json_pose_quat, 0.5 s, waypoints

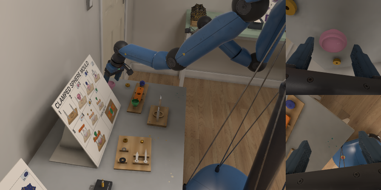R 442 -54 973, 28 13 -95, -20 -96 -19, 94. L 705 231 854, 33 -2 -94, 4 100 0, 73. Base. Camera -255 1157 1623, 52 -66 -54, -76 -65 6
{"right": {"position": [0.442, -0.054, 0.973], "rotation": [0.080, -0.981, 0.112, -0.134], "gripper": 0.094}, "left": {"position": [0.705, 0.231, 0.854], "rotation": [0.170, 0.021, 0.985, -0.004], "gripper": 0.073}, "base": [0.000, 0.000, 0.000]}

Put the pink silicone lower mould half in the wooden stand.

{"right": {"rotation": [0.080, -0.982, 0.109, -0.134]}, "left": {"position": [0.714, 0.230, 0.828], "rotation": [0.171, 0.020, 0.985, -0.004], "gripper": 0.070}}
